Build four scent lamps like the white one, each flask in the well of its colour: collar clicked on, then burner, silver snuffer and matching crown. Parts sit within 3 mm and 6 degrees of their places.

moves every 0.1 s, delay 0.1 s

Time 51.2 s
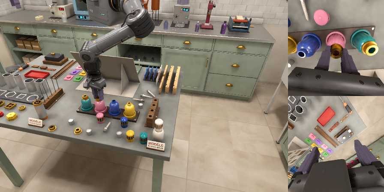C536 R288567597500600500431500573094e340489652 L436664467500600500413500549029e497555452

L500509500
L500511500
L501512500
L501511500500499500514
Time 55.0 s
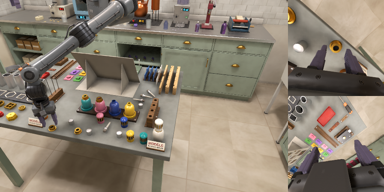C536 R288567597500600500431500573094e340489652 L376680432500600500404500473048e428574471

L500515500
L499510500
hold
L500501500
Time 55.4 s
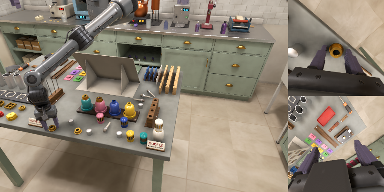C536 R288567597500600500431500573094e340489652 L376686432500600500404500473044e424581478

hold
hold
L500500500500500500495
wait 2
L500496500
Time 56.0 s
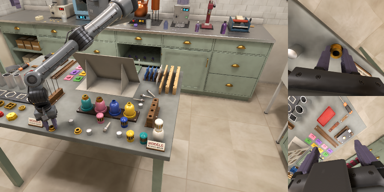C536 R288567597500600500431500573094e340489652 L376686432500600500404500473030e424581479

L501489500
L501478500
L503468501
L511459504501499501500
